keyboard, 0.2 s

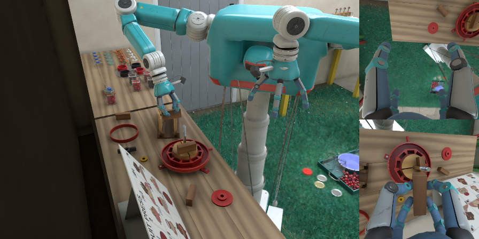R -56 614 1035, 28 90 -34, -51 -16 -85, 31, tips 0 -22 123, 23 0 123, 0 23 123, -23 0 123. L 256 403 719, 0 100 0, -93 0 36, 126, tips 0 73 123, 73 0 123, 0 -73 123, -73 0 123. Base. Camera 1664, -2 53 85, 100 3 0

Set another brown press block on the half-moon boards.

R> d27 f39 s1 k2 q4 x15
